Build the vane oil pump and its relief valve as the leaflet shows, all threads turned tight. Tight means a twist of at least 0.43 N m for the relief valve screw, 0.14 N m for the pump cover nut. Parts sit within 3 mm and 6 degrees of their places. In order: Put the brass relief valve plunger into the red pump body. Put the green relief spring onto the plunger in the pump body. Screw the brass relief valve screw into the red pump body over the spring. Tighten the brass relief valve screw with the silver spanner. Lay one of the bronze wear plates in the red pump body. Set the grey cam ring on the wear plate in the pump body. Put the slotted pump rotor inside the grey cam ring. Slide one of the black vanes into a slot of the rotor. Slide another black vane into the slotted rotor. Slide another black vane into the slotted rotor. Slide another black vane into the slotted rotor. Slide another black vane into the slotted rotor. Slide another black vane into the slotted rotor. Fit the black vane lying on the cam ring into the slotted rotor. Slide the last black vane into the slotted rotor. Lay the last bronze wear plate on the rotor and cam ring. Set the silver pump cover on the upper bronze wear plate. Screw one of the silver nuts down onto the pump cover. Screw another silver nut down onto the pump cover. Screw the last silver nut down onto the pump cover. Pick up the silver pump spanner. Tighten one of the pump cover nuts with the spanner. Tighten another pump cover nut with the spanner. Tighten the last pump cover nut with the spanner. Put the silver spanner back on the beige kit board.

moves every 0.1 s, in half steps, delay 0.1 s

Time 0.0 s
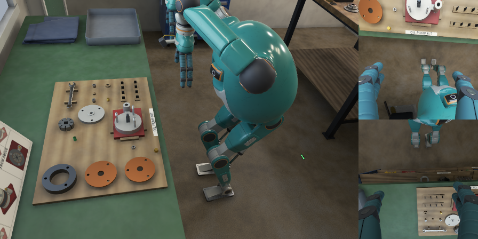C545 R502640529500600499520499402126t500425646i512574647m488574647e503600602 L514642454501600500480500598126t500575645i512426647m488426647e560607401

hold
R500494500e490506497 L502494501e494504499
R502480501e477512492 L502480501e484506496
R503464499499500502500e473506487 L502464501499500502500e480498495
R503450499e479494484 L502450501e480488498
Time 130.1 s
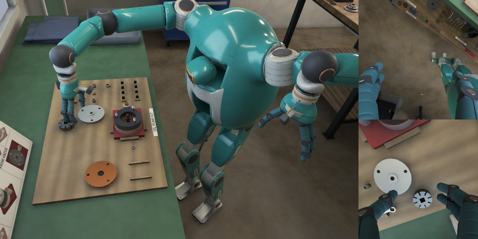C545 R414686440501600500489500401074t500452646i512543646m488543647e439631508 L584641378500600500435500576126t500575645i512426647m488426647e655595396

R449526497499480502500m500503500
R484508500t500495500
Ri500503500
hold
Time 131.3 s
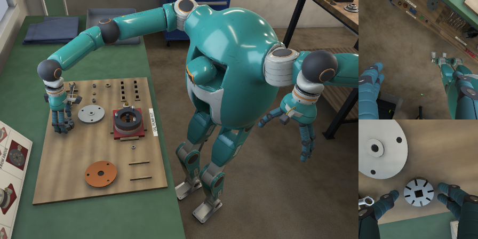C545 R405698440500600500501500400073t500454646i512545646m488545647e441636505 L584641378500600500435500576126t500575645i512426647m488426647e655595396

hold
Rt500505500i500495500m500495500
hold
Rt500505500i500495500m500495500
Rt500505500i500495500m500495500
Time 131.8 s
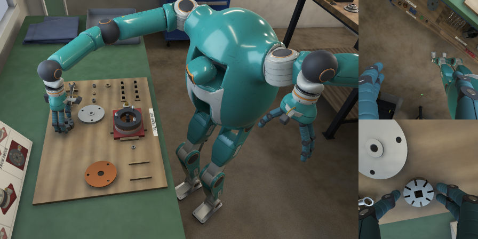C545 R405698440500600500501500400065t500458646i512541646m488541647e441636505 L584641378500600500435500576126t500575645i512426647m488426647e655595396

Rt500505500i500495500m500495500
Rt500505500i500495500m500495500
Rt500505500i500495500m500495500
Rt500505500i500495500m500495500
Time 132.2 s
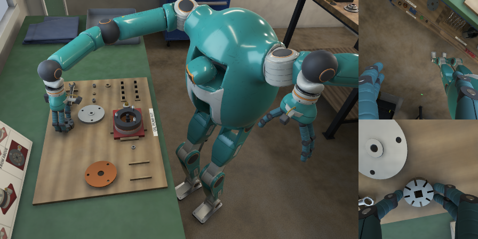C545 R405698440500600500501500400054t500464646i512535646m488535647e441636505 L584641378500600500435500576126t500575645i512426647m488426647e655595396

Rt500505500i500495500m500495500
Rt500500499i500495500m500495500
Rt500506498m500496499
Rt500518495i500488497m500487497
Rt500530491i500480495m500480495
Rt500532489i500478494m500478494
Rt500532489i500477494m500477494
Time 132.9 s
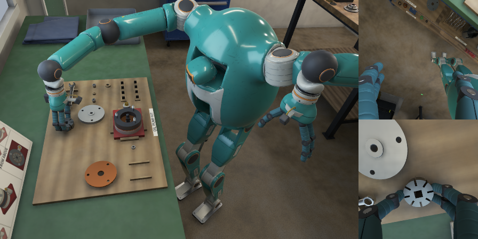C545 R405698440500600500501500400047t500468645i512532646m488532646e441636505 L584641378500600500435500576126t500575645i512426647m488426647e655595396

Rt500531489i500476493m500476493
R500496500
R500490500
R502480501
R506470500
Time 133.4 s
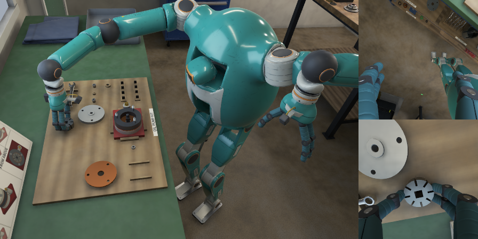C545 R405697440500600500501500400047t500468645i512532646m488532646e440635506 L584641378500600500435500576126t500575645i512426647m488426647e655595396

R522460502
R549452502e489474528
R572450502
R584450503
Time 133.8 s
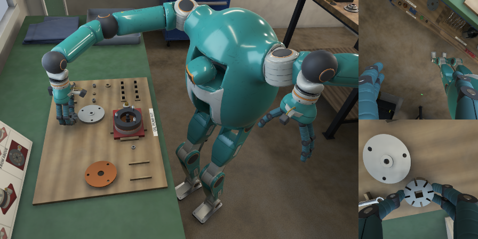C545 R414687440500600500501500400047t500468645i512532646m488532646e438631511 L584641378500600500435500576126t500575645i512426647m488426647e655595396

R588452502
R588452504
R590458503
R595468502
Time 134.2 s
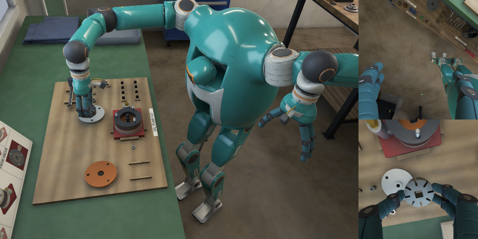C545 R433678441500600499501499400047t500468645i512532646m488532646e437628515 L584641378500600500435500576126t500575645i512426647m488426647e655595396

R597482502
R598488503e500494492
R598494503
R592500503
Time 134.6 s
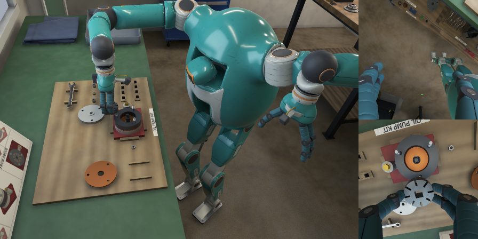C545 R454675442500600499501499400047t500468645i512532646m488532646e437627514 L584641378500600500435500576126t500575645i512426647m488426647e655595396

R570510502500498500500
R537522501
R515524500
R504512501
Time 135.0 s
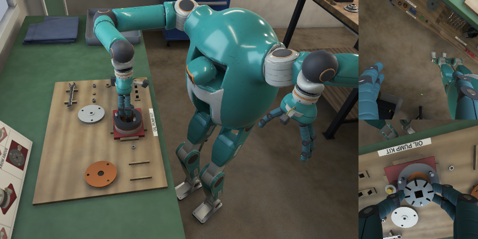C545 R465679442500600500501500400047t500468645i512532646m488532646e438630511 L584641378500600500435500576126t500575645i512426647m488426647e655595396

R500502500
hold
hold
R500506500501502498500
R500512500499502498500
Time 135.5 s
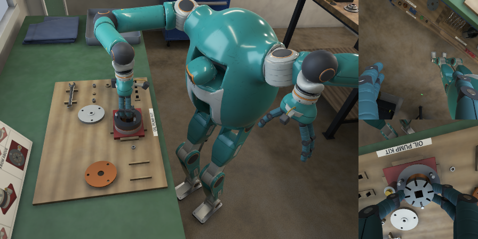C545 R465680442500600499501499400047t500468645i512532646m488532646e438631511 L584641378500600500435500576126t500575645i512426647m488426647e655595396

R500516500
R500514500
R500512500
R500508500
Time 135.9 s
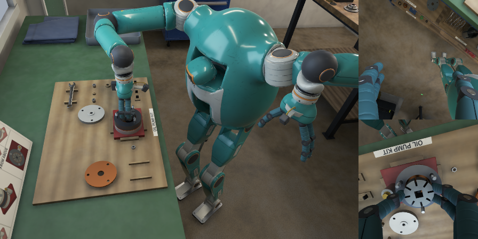C545 R465683442501600499501499400047t500468645i512532646m488532646e438633512 L584641378500600500435500576126t500575645i512426647m488426647e655595396

R500508500
R500508500
hold
hold
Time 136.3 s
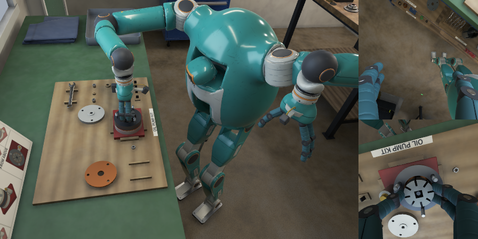C545 R465685442501600499501499400047t500468645i512532646m488532646e438634512 L584641378500600500435500576126t500575645i512426647m488426647e655595396

hold
R501500498t500523493i500482495m500482495
Rt500508498i500494499m500494499
Rt500499500i500501500m500501500
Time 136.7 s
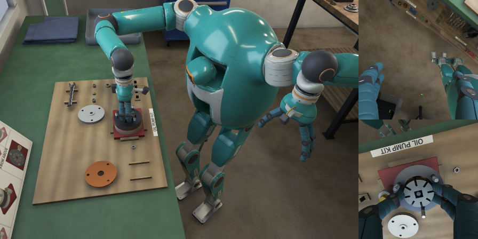C545 R465686442501600499501499400047t500467645i512532646m488532646e438634512 L584641378500600500435500576126t500575645i512426647m488426647e655595396

R500498500t500498500i500502500m500502500
Rt500498500i500503500m500503500
Rt500497500i500504500m500504500
Rt500496500i500505500m500505500
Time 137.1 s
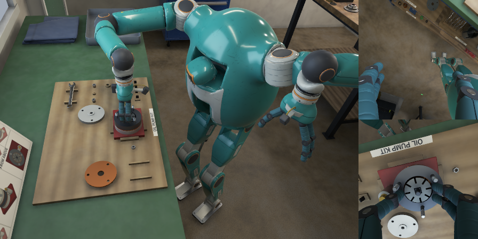C545 R465685442501600499501499400053t500464645i512535646m488535646e438634512 L584641378500600500435500576126t500575645i512426647m488426647e655595396

hold
Rt500498500
hold
R500496500
R500480500
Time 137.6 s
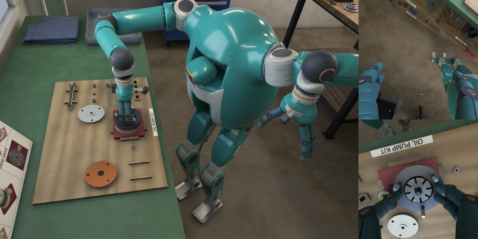C545 R465685442501600499501499400059t500461645i512538646m488538646e438633512 L584641378500600500435500576126t500575645i512426647m488426647e655595396

R500464500
R500456500
R500458500
R500474500
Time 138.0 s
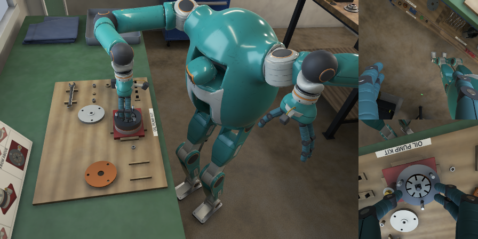C545 R464678442501600499501499400060t500461645i512538646m488538646e438629511 L584641378500600500435500576126t500575645i512426647m488426647e655595396

R500490500
hold
hold
Rt500508500i500491500m500493500
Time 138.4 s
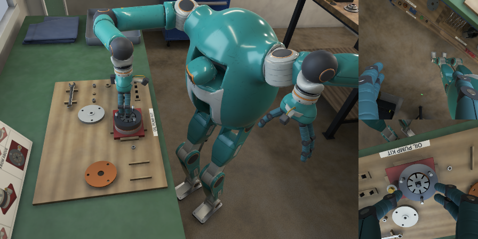C545 R465675442501600499501499400060t500461645i512538646m488538646e438629511 L584641378500600500435500576126t500575645i512426647m488426647e655595396

Rt500517501i500488502
Rt500517501i500488502
Rt500517500i500488501
Ri500486499
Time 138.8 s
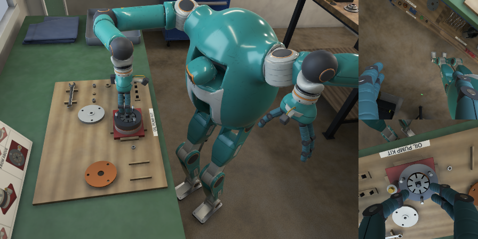C545 R465675442501600499501499400034t500478646i512526648m488532646e438629511 L584641378500600500435500576126t500575645i512426647m488426647e655595396

Ri500487498
hold
hold
hold
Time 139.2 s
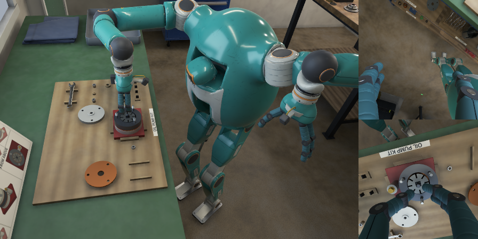C545 R465675442501600499501499400021t500484645i512514646m488532646e438629511 L584641378500600500435500576126t500575645i512426647m488426647e655595396

R491502533500514500500i500499500
R481504563500530500500
R477504581502538501500
R477506579502536501500
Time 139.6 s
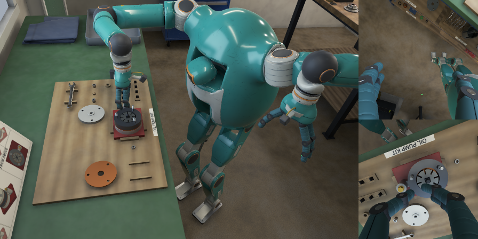C545 R462676453501600499483499401021t500484645i512513646m488532646e436628522 L584641378500600500435500576126t500575645i512426647m488426647e655595396

R478510577502536501500
R478516575500536500500
R478520575500534500500e509486585
R478526575502534501500
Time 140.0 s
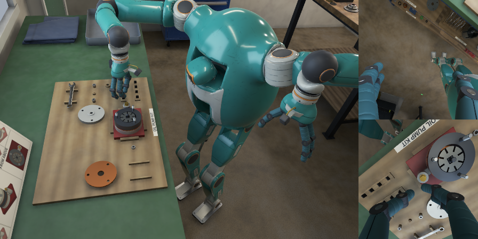C545 R457679469500600499458499409021t500484645i512513646m488531646e437627541 L584641378500600500435500576126t500575645i512426647m488426647e655595396

R482536568502532501500
R484548560502528501500
R487552544500522500500
R491552529500514500500
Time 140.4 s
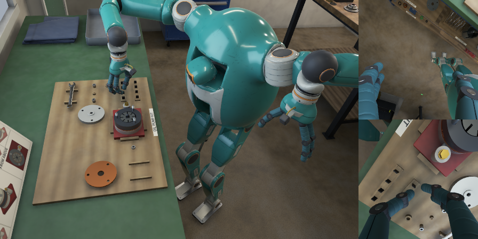C545 R453689482500600500440500420021t500484645i512513646m488531646e440627555 L584641378500600500435500576126t500575645i512426647m488426647e655595396

R496532514500506500500
R499512504
hold
R500500500
R500502500
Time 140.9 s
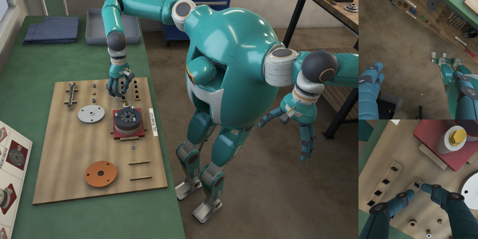C545 R453693484500600500438500422021t500484645i512513646m488531646e441628557 L584641378500600500435500576126t500575645i512426647m488426647e655595396

R500512500500502500500
R502524501
R502528501
R500524500
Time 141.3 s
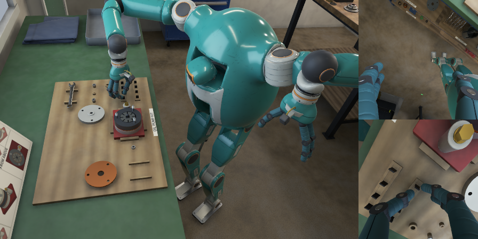C545 R453697484500600500437500422021t500484645i512513646m488531646e441630557 L584641378500600500435500576126t500575645i512426647m488426647e655595396

R499512502
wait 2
R500500500
Rt500508499i500491498
Rt500509499i500489496
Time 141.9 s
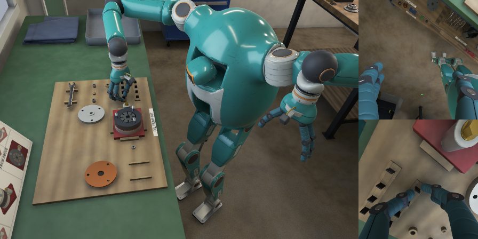C545 R453698484500600500437500422020t500484645i512513646m488531646e441631557 L584641378500600500435500576126t500575645i512426647m488426647e655595396

Rt500512499i500490497
Rt500505500i500495498
Ri500495498
Rt500502499i500493497
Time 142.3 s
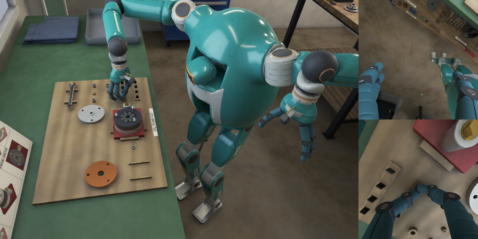C545 R453698484500600500437500422008t500493645i512506644m488531646e441631557 L584641378500600500435500576126t500575645i512426647m488426647e655595396

Rt500502498i500490495
Rt500501497i500488494
Ri500487493
Rt500503496
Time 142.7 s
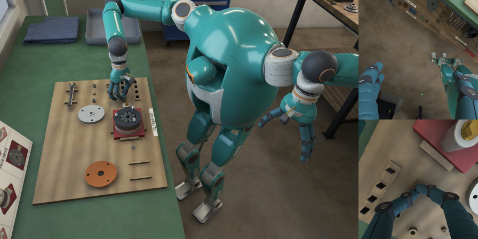C545 R453698484500600500437500422008t500491645i512502643m488531646e441631557 L584641378500600500435500576126t500575645i512426647m488426647e655595396

hold
hold
hold
R499480502
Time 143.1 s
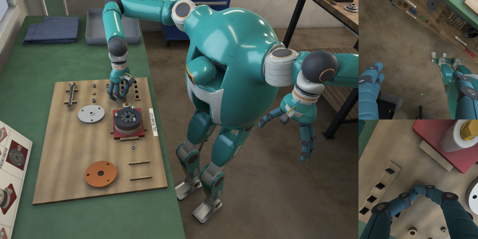C545 R453698484500600499437499422009t500490643i512501642m488531646e441631557 L584641378500600500435500576126t500575645i512426647m488426647e655595396

R500460500500502500500
R502446494500510500500
R506448485501518498500
R508456477502526499500
